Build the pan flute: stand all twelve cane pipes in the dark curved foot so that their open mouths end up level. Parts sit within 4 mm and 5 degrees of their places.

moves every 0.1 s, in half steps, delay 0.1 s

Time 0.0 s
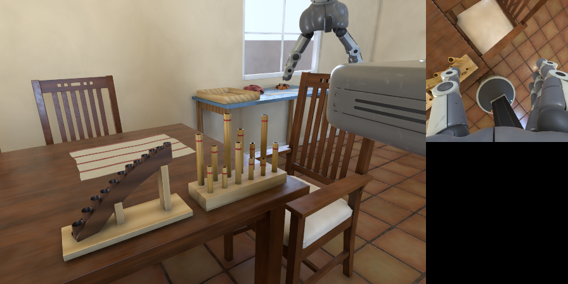C519 R577514438520592534597487480152t500408676i530590678m500590678r470590678e582384343

hold
Ri500503499r500503499
Ri500513494r500513494
Ri500520490r500520490
Ri500528483r500528483
Ri500521485r500521485
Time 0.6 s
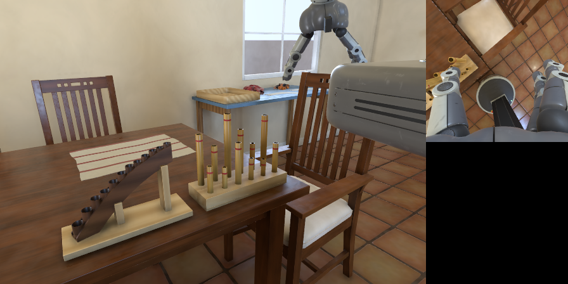C519 R577514438520592534597487480152t500408676i530611668m500590678r470611668e582384343

Ri500511491r500511491
Ri500505496r500505496
hold
Rt500501500i500507494m500499500r500507494
R493502499498496499500t500509500m500491500
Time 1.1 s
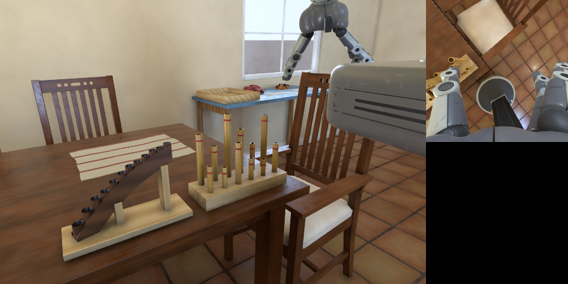C519 R577514438520592534597487480152t500407676i530621661m500590678r470621661e582384343

R480506500496490499500t500512500m500488500
R467508500490480500500t500511499m500489499
R457512500487472500500t500509499m500490499
R453514499487470500500t500507500m500489500
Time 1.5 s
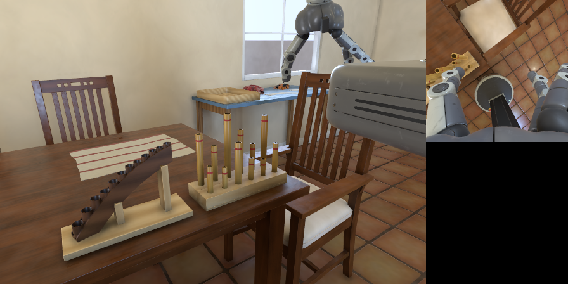C519 R573515437517593532598485489136t500419676i530624657m500578678r470624657e581385345

R454512497487468500500t500507500m500488500
R457512497487466500500t500507500m500488500
R457512500488466503500t500507500m500488500
R457512500489466504500t500508500m500488500
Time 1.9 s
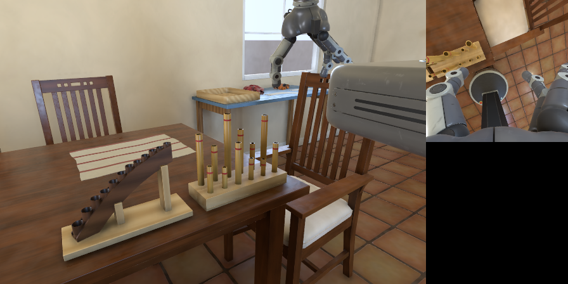C519 R563518437511596526598485515114t500427676i530625657m500564678r470625657e578386349

R460512499489466504500t500508499m500488500
R461510498489466507500t500509500m500488500
R463510499491466508500t500509500m500488500
R462510500494466508500t500510500m500488500
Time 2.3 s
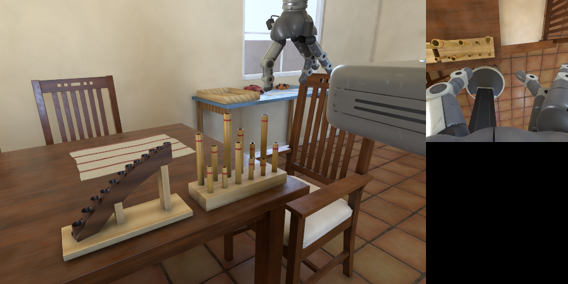C519 R553521436502598519590490542091t500436676i530625657m500550678r470625657e576387354

R461512498494466508500t500510500m500488500
R463510499494466511500t500510500m500488500
R464510500496466512500t500509500m500495500
R466512499497468513500t500511500m500495500
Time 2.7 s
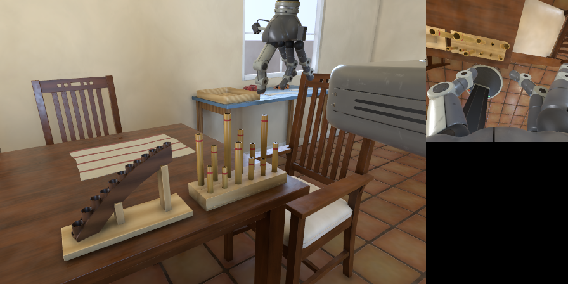C519 R543524436490599513574499567063t500447676i530625657m500534678r470625657e576389360

R463512499497468513500t500512500
R463512499500466513500t500512500
R463512499502466514500t500512500
R464512497503468515500t500503499i500499500m500494499r500499500
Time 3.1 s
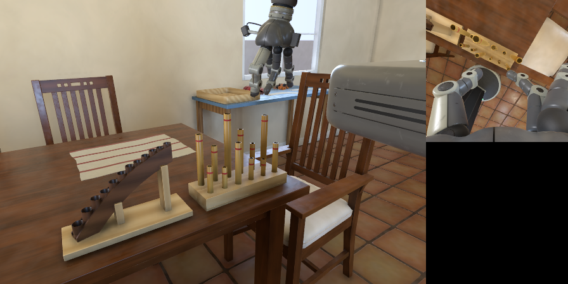C519 R534526436478597507554506584047t500460676i530625657m500531678r470625657e577390366

R461514498505470516500t500509497i500496503m500483495r500496503
R458514498506470518500t500503499i500501499m500498499r500501499
R458514498508470519500t500509498i500497502m500494498r500497502
R457516497508470519500t500500501i500502498m500510503r500502498
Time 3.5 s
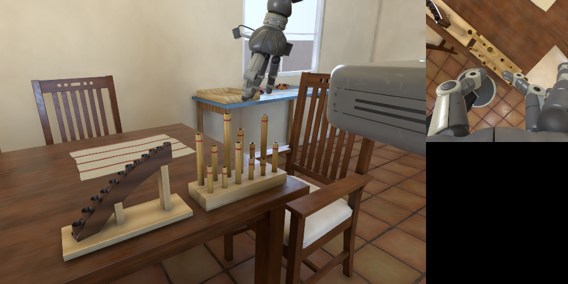C519 R526529435466594505534508594030t500467675i530622659m500520675r470622659e579392371

R454518497511472519500
R457516497511476519500
R464514497510480516500t500499501
R473512499509486512500
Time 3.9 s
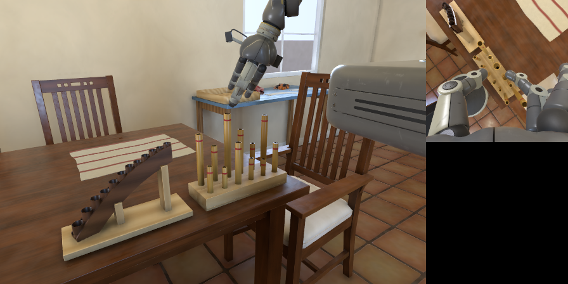C519 R516533434453588502513504599038t500468675i530624657m500529678r470624657e584396379

R478512498505492506500
R481512498502496504500
R486512499
R494510501
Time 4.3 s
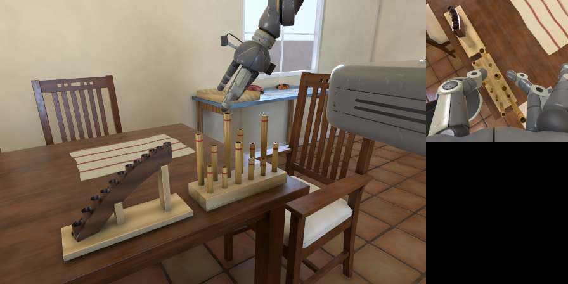C519 R510535434448585502505500600039t500467676i530624657m500530678r470624657e587400385

hold
hold
R502498497
R512492494
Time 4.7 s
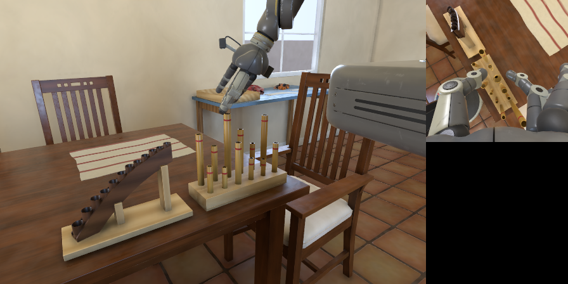C519 R510537434448585502505500600039t500467676i530624657m500530678r470624657e587400386

R522488492500502500500
R520494490500504500500
R516504492
R510510497
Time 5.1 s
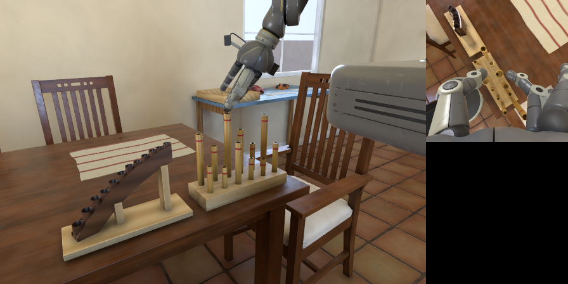C519 R514535432448585503507500600039t500467676i530624657m500530678r470624657e589399383

R504510498
R501506498
hold
hold
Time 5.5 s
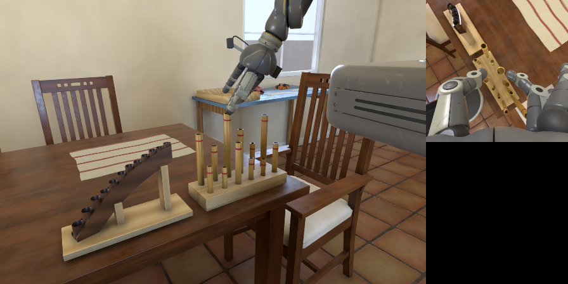C519 R514537432448585503507500600039t500467676i530624657m500530678r470624657e590399384

R499514502t500504500m500495500
R497528500t500505500
R497536500t500505500m500495500
R500538500t500505500m500495500
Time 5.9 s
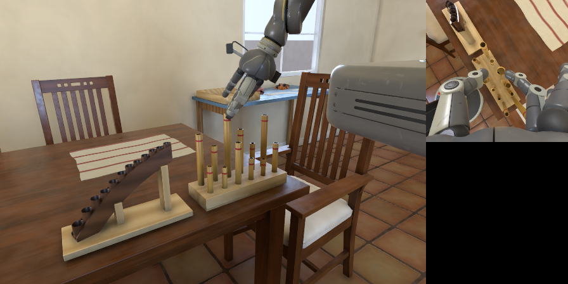C519 R514541432448585503507500600032t500471676i530624657m500526678r470624657e590401387

R501530498t500505500m500495500
R500520500t500505500m500495500
R500510500t500505500m500495500
R500504500t500505500m500495500
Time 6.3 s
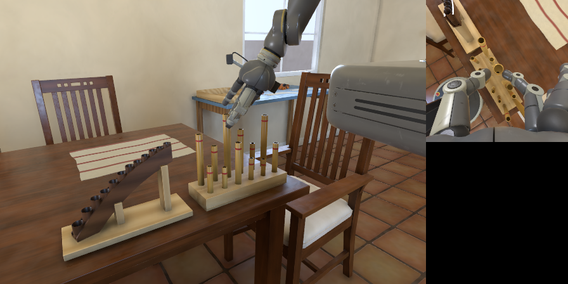C519 R514547432448585503507500600021t500476676i530624657m500521678r470624657e592406393

Rt500505500m500495500
Rt500505500m500494500
Rt500505500m500494500
Rt500505500m500494500
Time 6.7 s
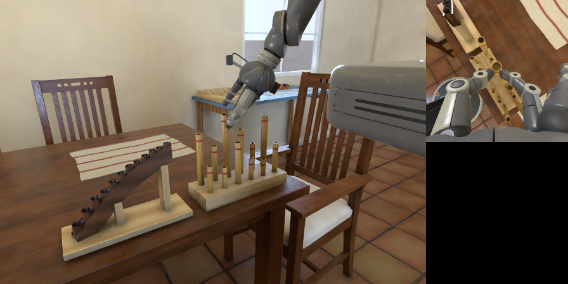C519 R514547432448585503507500600010t500482676i530624657m500515678r470624657e592406393

Rt500496500m500506500
Rt500487500m500516500
Rt500484500m500518500
hold
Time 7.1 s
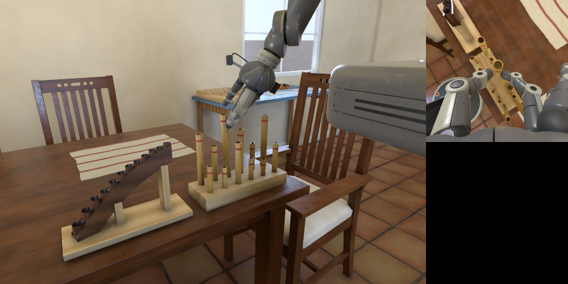C519 R514547432448585503507500600021t500477676i530624657m500521678r470624657e592406393

Rt500493500
hold
hold
hold
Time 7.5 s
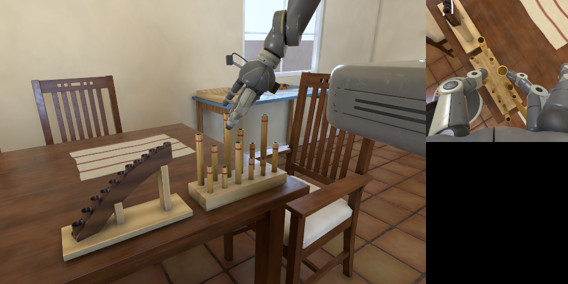C519 R514547432448585503507500600039t500468676i530624657m500530678r470624657e592406393

hold
R499498502
R499498504
R498498506
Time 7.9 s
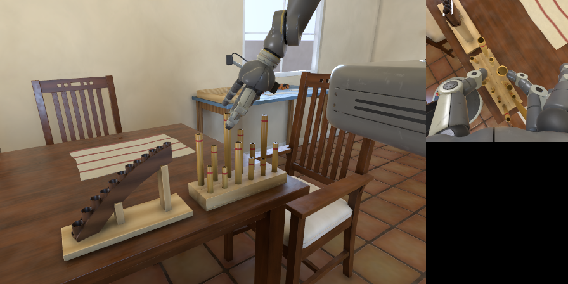C519 R514547432448585503507500600039t500468676i530624657m500530678r470624657e592406393

R497496508
R497496508
R495496506
R496496505
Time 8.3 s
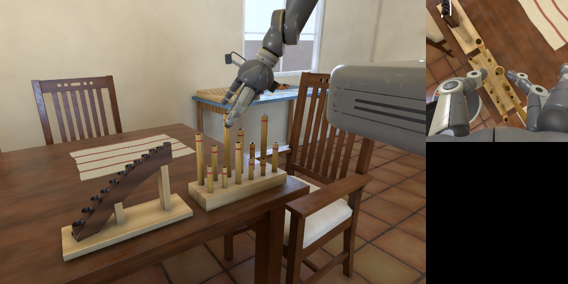C519 R513546434448585503506500600039t500468676i530624657m500530678r470624657e591406393

R499496504
R499498504
hold
hold
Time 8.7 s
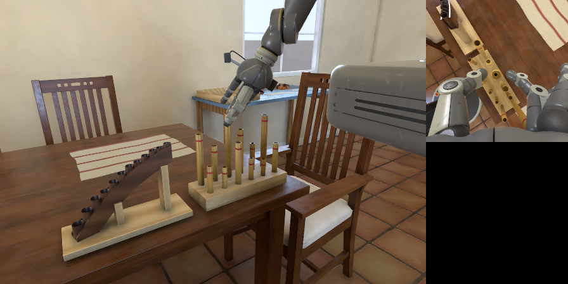C519 R513546435448585503507500600039t500468676i530624657m500530678r470624657e590406393

hold
Rt500505500m500494500
hold
Rt500505500m500494500
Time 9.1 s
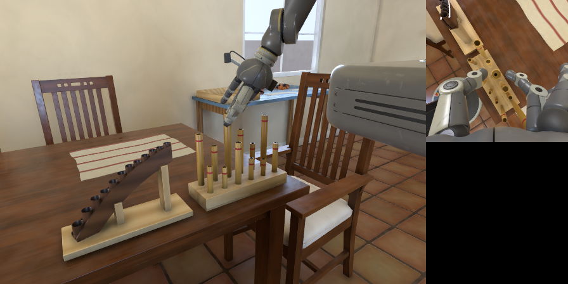C519 R513546435448585503507500600035t500469676i530624657m500528679r470624657e590406393

R500502500t500505500m500494500
Rt500505500m500494500
Rt500505500m500494500
Rt500505500m500494500
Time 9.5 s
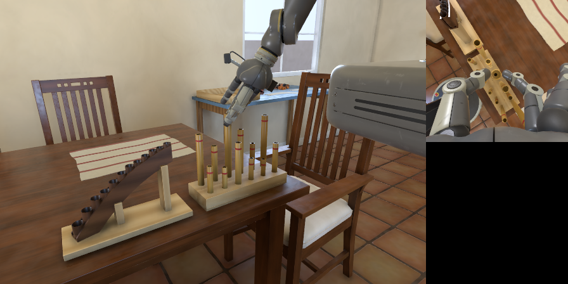C519 R513546435448585503507500600022t500475676i530624657m500520679r470624657e590406393

Rt500505500m500494500
Rt500503499m500495498
Rt500507497i500497503m500487494r500497503
Rt500513495i500494505m500479490r500494505
Rt500514494i500492506m500478490r500492506
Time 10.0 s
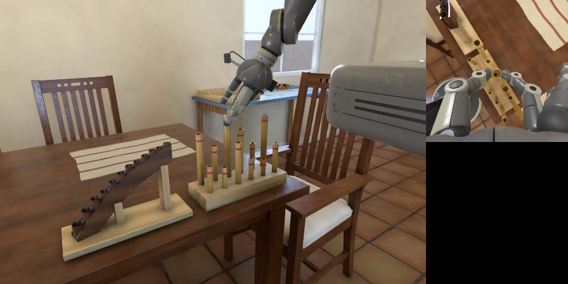C519 R513546435448585503507500600016t500478676i530624657m500517678r470624657e590406393

R500496500t500515494i500492506r500492506
R500478500i500492506r500492506
R501454498t500514495i500492505r500492505
R501424496502498501500i500492505r500492505
